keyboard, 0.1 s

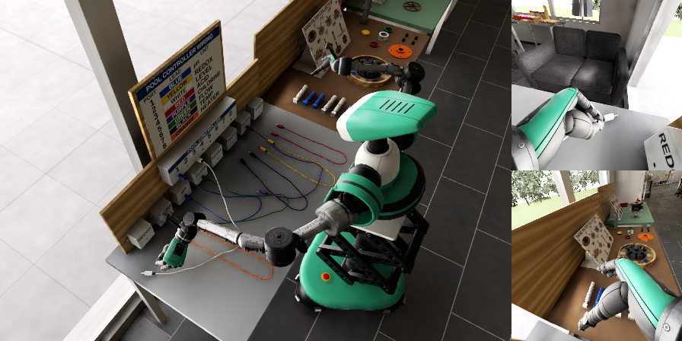R 288 1090 1437, -60 71 36, 52 0 85, 96, tips 15 -12 123, 21 106 124, 4 106 125, -13 107 122, -28 104 102. L -355 1292 576, -64 77 4, 5 -1 100, 0, tips 14 -40 124, 17 -51 125, 6 -44 68, -10 -41 61, -21 -40 54. Base. Camera 1353, 0 79 61, 100 0 0

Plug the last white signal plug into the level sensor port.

L> f1
